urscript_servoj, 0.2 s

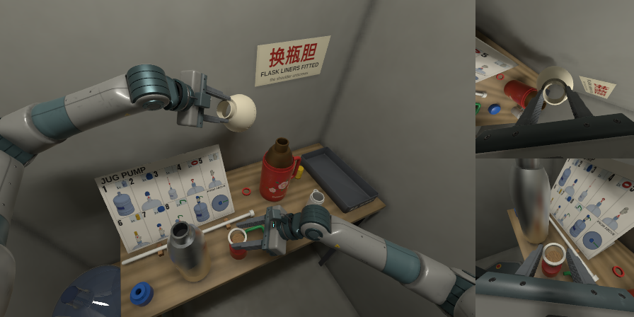R joints 32 36 -65 124 -124 53 -15, 417 40 123, 7 76 -65, 100 -9 0, 60. L joints 76 47 -67 125 -129 66 154, 670 113 433, 69 -44 -57, 62 -4 78, 56. Torso joints 888. Base. Camera 136 10 765, 70 8 -71, 12 -99 0
servoj([0.5610, 0.6334, -1.1415, 2.1647, -2.1648, 0.9168, -0.2583]) # right
rq_move(136) # right
servoj([1.3342, 0.8211, -1.1691, 2.1859, -2.2468, 1.1468, 2.6924]) # left
rq_move(143) # left
set_torso([0.888])
set_base([0.000, 0.000, 0.0000])

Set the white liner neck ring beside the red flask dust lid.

servoj([0.5566, 0.6374, -1.1433, 2.1576, -2.1624, 0.9079, -0.2680]) # right
rq_move(148) # right
servoj([1.3338, 0.8214, -1.1687, 2.1866, -2.2477, 1.1463, 2.6929]) # left
rq_move(162) # left
set_base([0.000, 0.000, 0.0003])
